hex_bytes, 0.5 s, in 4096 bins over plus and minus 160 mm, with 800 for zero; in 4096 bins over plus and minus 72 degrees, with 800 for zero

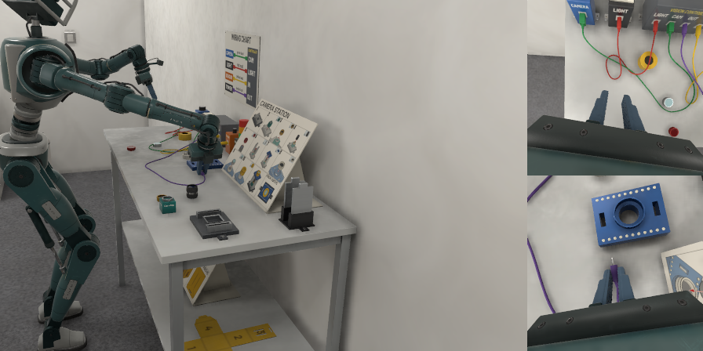R -198 554 1652, -18 89 42, 91 -2 42, 11. L -482 398 2213, 34 94 7, 22 -1 -98, 26. Base. Camera 572, 1 32 95, 100 -4 0

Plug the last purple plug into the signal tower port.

A748944797AB8058B9FFF800800800800800800C4A800800800
